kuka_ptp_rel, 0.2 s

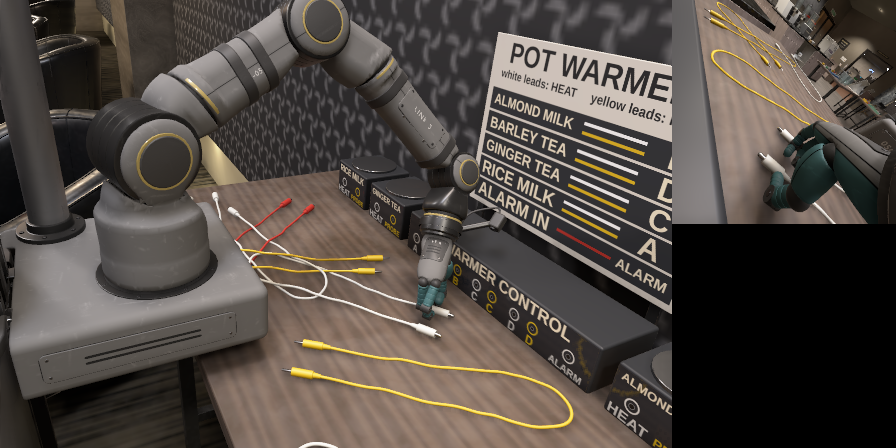R joints -15 54 -23 89 -8 67 149, 439 -102 826, 5 -9 -99, -83 -56 0, 14, tips 14 21 90, 14 58 91, 5 37 62. Torso joints 571. Base. Camera -15 -623 1301, 42 79 -45, 89 -45 5

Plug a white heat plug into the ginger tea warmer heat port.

PTP_REL {A1 0.15, A2 0.62, A3 0.08, A4 -0.27, A5 0.11, A6 -0.35, A7 0.05}
GRIP(14.1)
